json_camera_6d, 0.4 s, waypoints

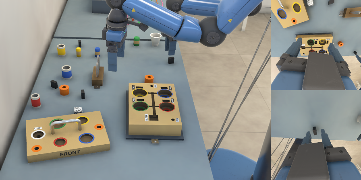R 158 -183 1650, -4 83 56, -27 -55 79, 37. L -65 -103 1240, -4 83 56, 20 -54 82, 94. Base. Camera 827, 4 -83 -56
{"right": {"position": [0.158, -0.183, 1.650], "rotation": [-0.963, 0.115, -0.242, -0.265, -0.546, 0.795], "gripper": 0.037}, "left": {"position": [-0.065, -0.103, 1.240], "rotation": [-0.978, -0.146, 0.149, 0.205, -0.539, 0.817], "gripper": 0.094}, "base": [0.000, 0.000, 0.000]}

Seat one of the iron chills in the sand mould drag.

{"right": {"position": [0.168, -0.170, 1.655], "rotation": [-0.956, 0.130, -0.263, -0.290, -0.543, 0.788], "gripper": 0.037}, "left": {"position": [-0.065, -0.102, 1.240], "rotation": [-0.978, -0.146, 0.149, 0.205, -0.539, 0.817], "gripper": 0.094}, "base": [0.000, 0.000, 0.000]}
